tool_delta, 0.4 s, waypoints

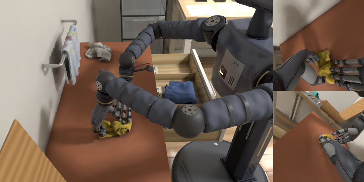R -35 800 846, -1 100 -7, -7 -7 -99, 30, tips 55 104 74, 27 144 97, 4 153 102, -18 145 97, -40 123 85. L -99 752 714, 48 87 10, 85 -49 18, 61, tips 15 -9 124, 21 -85 126, 4 -85 125, -12 -85 121, -27 -85 109. Base. Camera 1550, 0 63 77, 100 0 0

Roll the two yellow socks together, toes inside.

R500500499500500500499t500500500i500500500m500500500r500499500l500500500 L498508485533500500501t500500500i500500500m500500500r500499500l500497499 B500500500
